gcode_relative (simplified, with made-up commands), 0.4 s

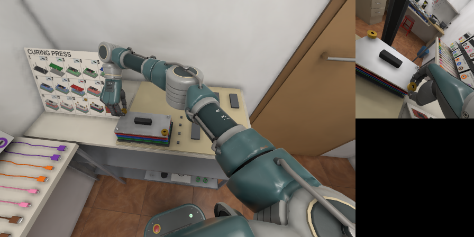R 564 92 107, 1 -1 -100, -90 44 -2, 18, tips 16 29 124, 24 64 126, 6 61 124, -9 40 60, -21 40 54. Base. Head -17 53. Camera 126 -22 569, 57 -18 -80, -29 -96 0

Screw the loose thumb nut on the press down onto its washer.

G91 G1 X-0.1 Y-1.8 Z1.3 A1.0 B-0.1 C-33.1 S2.9
M100 (thumb) 1.1 -5.8 2.7
M100 (index) 0.5 2.6 1.0
M100 (middle) 0.3 1.0 1.1
M100 (ring) -1.0 0.0 -0.9
M100 (little) -0.9 0.6 -2.7
